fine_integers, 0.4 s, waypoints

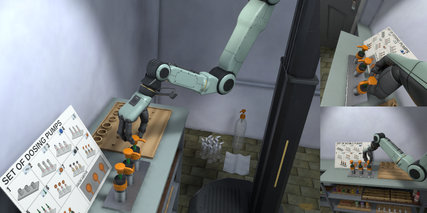R 507 453 161, -1 0 -100, 63 77 0, 24, tips 19 32 148, 31 75 150, 7 76 149, -14 51 67. Camera 267 1446 883, 13 -86 -50, -98 -17 4
50739,45259,16052,-10560,-29505,-20,2444,1935,3198,14842,3067,7510,14985,703,7594,14899,-1415,5117,6719

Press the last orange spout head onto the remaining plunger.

50631,45185,15980,-10542,-29471,139,2674,1931,3083,14845,3074,7616,14985,711,7725,14910,-1414,5121,6709
